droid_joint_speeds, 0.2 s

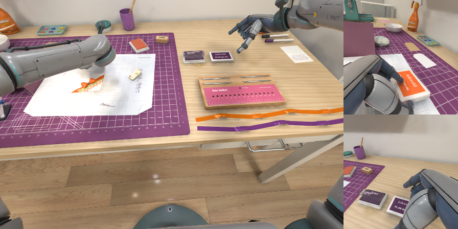R joints 140 24 -3 66 55 -60 -13, 681 -270 867, -1 64 -77, 100 3 1, 65, tips 15 -10 122, 15 104 118, 6 36 87, -9 31 79, -18 32 70. L joints 118 35 51 83 33 85 -46, 731 283 784, 71 -4 -71, -6 -100 -1, 19, tips 16 -20 123, 17 -75 123, 6 -33 79, -8 -29 72, -16 -30 63. Torso joints 544. Camera 122 -5 1191, 59 -3 -81, -6 -100 0

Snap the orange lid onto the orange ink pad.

[0.02, 0.01, 0.00, 0.02, 0.00, 0.00, -0.01, 0.30, 0.000, 0.000, 0.000, 0.000, 0.000, 0.000, 0.000, 0.000, 0.000, 0.000, 0.000, 0.000, 0.000, 0.000, 0.000, 0.01, 0.17, 0.09, 0.10, 0.03, -0.45, -0.20, 1.00, 0.001, -0.021, -0.011, 0.000, 0.026, -0.004, 0.003, 0.004, -0.013, 0.000, 0.002, -0.005, 0.000, 0.002, -0.009, 0.000]
